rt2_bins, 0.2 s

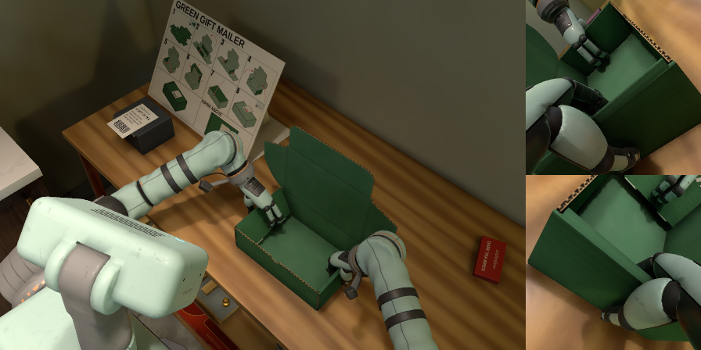R 522 -60 836, -3 -17 -98, 21 96 -18, 4, tips 9 39 103, 18 54 103, 3 57 103. L 523 174 858, 1 -9 -100, -13 99 -9, 32, tips 13 -19 104, 18 -64 105, 4 -65 105. Base. Camera -9 -312 1865, 48 44 -76, 66 -75 -1

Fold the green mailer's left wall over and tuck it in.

0 128 128 128 128 128 128 255 128 128 128 128 128 128 128 128 128 128 129 123 130 128 128 164 128 126 128 128 128 128 128 127 129 128 128 128
